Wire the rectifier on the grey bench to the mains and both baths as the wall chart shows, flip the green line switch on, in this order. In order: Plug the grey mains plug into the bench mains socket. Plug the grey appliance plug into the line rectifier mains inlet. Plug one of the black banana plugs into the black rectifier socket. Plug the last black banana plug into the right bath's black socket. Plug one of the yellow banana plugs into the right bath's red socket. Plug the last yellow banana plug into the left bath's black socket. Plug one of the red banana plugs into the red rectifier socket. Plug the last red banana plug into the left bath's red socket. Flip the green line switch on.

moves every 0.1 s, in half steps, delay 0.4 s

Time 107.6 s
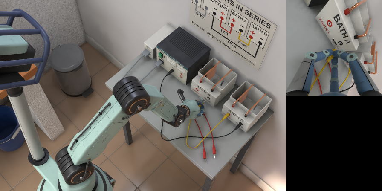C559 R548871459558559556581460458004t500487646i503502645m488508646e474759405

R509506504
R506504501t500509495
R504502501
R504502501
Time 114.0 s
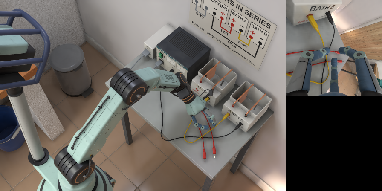C559 R555864429559564450467463413027t500478647i519511647m481511646e471766419

R508510477504536503500
R511512476504536503500
R511514476504536501500
R510516477502536500500
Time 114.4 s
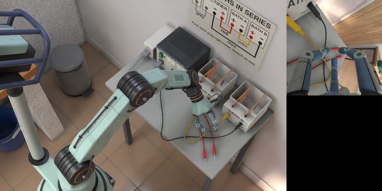C559 R557865424541567438445464425027t500478647i519511647m481511646e477773419

R510522477502536500500
R508526479504536501500
R506526481504526501500
R503526486502512500500
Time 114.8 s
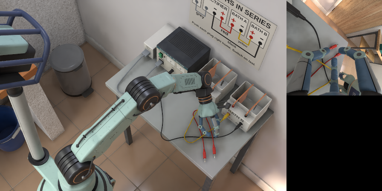C559 R558868419522570432427465441027t500478647i519511647m481511646e484781419

R501518492500504500500
hold
hold
hold
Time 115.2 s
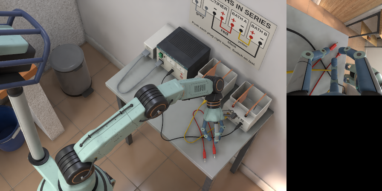C559 R560873415504572430415466460027t500478647i519511647m481511646e490792417

R501510482500498500500
R502520466
R501524470500498500500
R502524480
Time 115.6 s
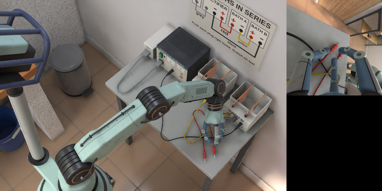C559 R560875413503571430414466461027t500478647i519511647m481511646e491794417

R500520490
R499514496t500501500i499500500
R500508498t500504499i495497498m504497499
R500508498t500506497i490495495m509495496
